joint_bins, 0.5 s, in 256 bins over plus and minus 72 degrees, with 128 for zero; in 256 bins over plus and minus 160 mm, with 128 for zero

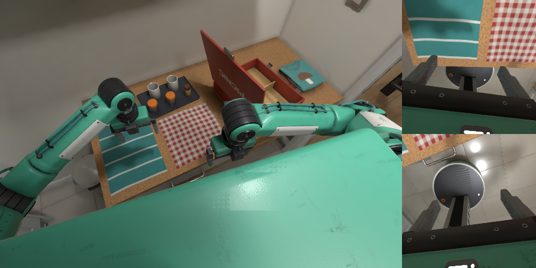R joints 37 45 -65 144 55 -108 85, 304 -165 264, 0 0 -100, 0 -100 0, 110. L joints 43 26 -59 109 51 -107 65, 492 96 225, 0 0 -100, 0 -100 0, 110. Torso joints 841. Base. Head -17 61. Camera 115 -14 814, 46 -15 -87, -30 -95 0

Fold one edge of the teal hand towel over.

128 126 127 128 128 126 130 255 127 129 129 129 128 128 128 255 128 137 186 129 128 128
